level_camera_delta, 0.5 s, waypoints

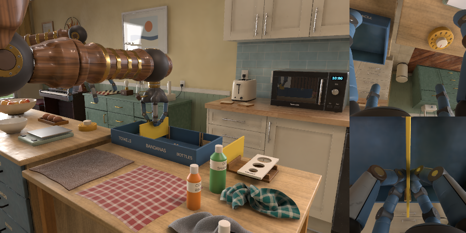R -100 318 1234, 0 100 0, -13 0 99, 5, tips 0 -12 177, 12 1 177, 1 12 177, -11 -1 177. L -413 169 1272, 10 97 24, -92 18 -36, 195, tips 0 110 179, 110 0 179, 0 -110 179, -110 0 179. Base. Camera 437, 0 23 97, 100 0 0

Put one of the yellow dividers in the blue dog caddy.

R500523500500500500495t504523484i467482473m488467474r530519475 L500500500 B500500500
